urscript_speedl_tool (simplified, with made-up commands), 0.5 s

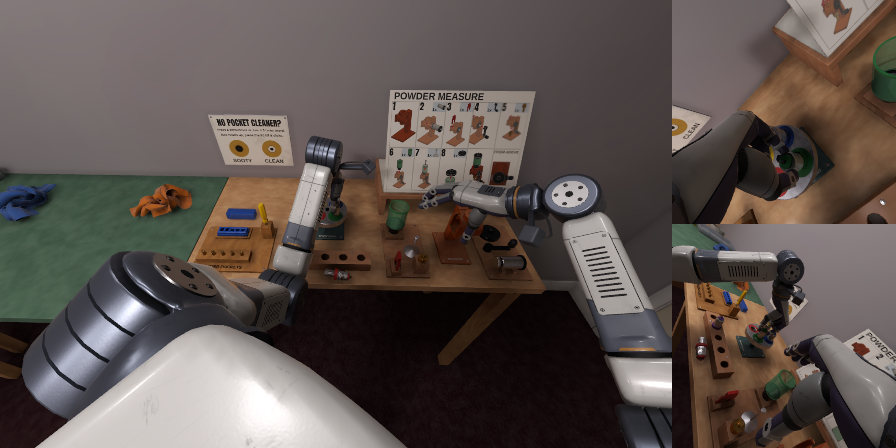R 242 429 412, -26 94 22, -71 -34 62, 96, tips 15 -12 123, 21 106 124, 4 106 125, -13 107 122, -28 104 102. L -2 538 582, -5 98 -19, -17 -20 -96, 10, tips 15 -29 124, 15 -65 125, 7 -44 64, -10 -41 57, -21 -41 52. Base. Head 42 47. Camera 1485, 0 73 68, 100 0 0

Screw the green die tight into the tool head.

right: speedl(in_tool([0.000, 0.000, 0.000, 0.00, 0.00, 0.00]), a=5)
right: rq_move(0)
right: set_thumb([0.000, 0.000, 0.000])
right: set_index([0.000, 0.000, 0.000])
right: set_middle([0.000, 0.000, 0.000])
right: set_ring([0.000, 0.000, 0.000])
right: set_little([0.000, 0.000, 0.000])
left: speedl(in_tool([0.003, 0.003, 0.002, 0.00, -0.40, 1.98]), a=5)
left: rq_move(255)
left: set_thumb([0.000, 0.000, 0.000])
left: set_index([0.000, 0.000, 0.000])
left: set_middle([0.000, -0.001, -0.002])
left: set_ring([-0.001, -0.004, -0.004])
left: set_little([0.000, 0.000, 0.000])
set_base([0.000, 0.000, 0.000])
set_head([0.00, 0.00])
